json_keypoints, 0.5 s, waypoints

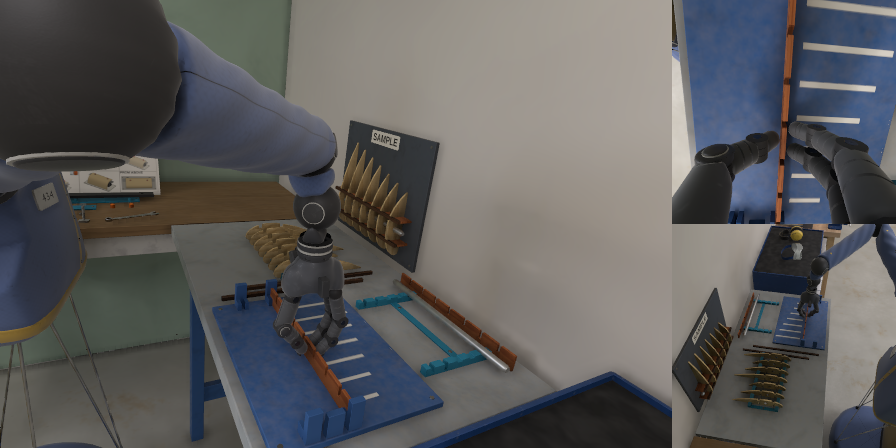R 633 -334 48, 6 2 -100, 98 17 6, 10, tips 0 -17 176, 15 15 178, -15 15 178. Base. Camera 439 -945 497, 32 89 -32, 95 -30 11
{"arm": {"points": [626.0, -336.8, 167.4, 617.9, -336.8, 46.7, 647.6, -331.6, 48.5], "thumb": [0.0, -17.4, 176.0], "index": [15.2, 15.3, 177.9], "middle": [-15.2, 15.2, 177.9]}, "base": [0.0, 0.0, 0.000]}

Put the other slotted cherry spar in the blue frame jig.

{"arm": {"points": [626.9, -336.5, 209.4, 617.3, -336.9, 88.7, 650.1, -331.1, 90.6], "thumb": [0.0, -18.1, 176.3], "index": [15.2, 16.9, 177.9], "middle": [-15.2, 16.9, 177.9]}, "base": [-0.1, 0.0, 0.000]}
